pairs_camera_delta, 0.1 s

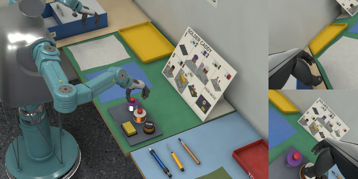R 11 40 1979, 0 74 67, 90 -29 32, 58, tips 15 10 124, 21 83 125, 4 83 125. L -256 -379 2426, 4 73 69, -89 34 -31, 50, tips 16 -17 124, 21 -80 126, 4 -83 125. Base. Camera 1475, 0 -74 -67

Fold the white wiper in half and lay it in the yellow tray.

R: position x=-4 y=-35 z=+44 rotation rx=+0.5 ry=+0.7 rz=-0.7 grip=+1 thumb thumb_x=+0 thumb_y=+0 thumb_z=+0 index index_x=+0 index_y=+0 index_z=+0 middle middle_x=+0 middle_y=+0 middle_z=+0 | L: position x=+0 y=+9 z=+5 rotation rx=+0.5 ry=+1.1 rz=-0.4 grip=+8 thumb thumb_x=-1 thumb_y=+7 thumb_z=+0 index index_x=+0 index_y=-3 index_z=+0 middle middle_x=+0 middle_y=+0 middle_z=+0
